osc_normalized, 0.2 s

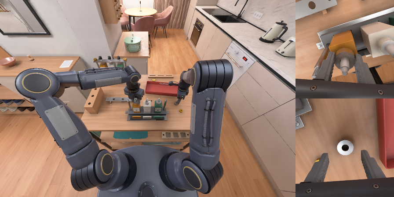R 510 -239 65, -1 0 -100, 97 -24 -1, 58. L 430 79 150, 0 0 -100, -39 -92 0, 35. Base. Head 0 53. Camera 48 0 684, 60 0 -80, 0 -100 0

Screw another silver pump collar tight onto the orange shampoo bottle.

[0.000, 0.000, 0.000, 0.000, 0.000, 0.000, -0.05, 0.000, 0.000, 0.000, 0.000, 0.001, -0.005, 0.10, 0.000, 0.000, 0.000, 0.000, 0.000]
